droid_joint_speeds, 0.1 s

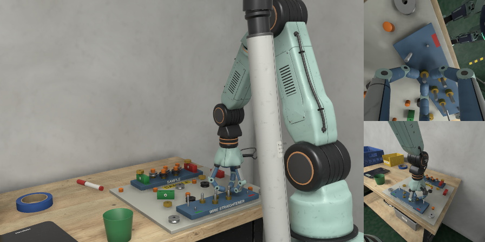R joints 3 6 135 1 31 -126, 308 -17 42, -1 0 -100, -53 85 0, 23, tips 0 -20 133, 17 10 133, -17 10 133. Torso joints 271. Base. Camera -599 803 509, 80 -57 -19, -58 -81 -2

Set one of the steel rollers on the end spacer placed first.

[-0.37, -0.31, -0.05, -0.09, 0.36, 0.44, 0.84, 0.000, 0.000, 0.000, 0.000, 0.000, 0.000, 0.000, 0.000, 0.000, 0.000, 0.000, 0.000, 0.00]
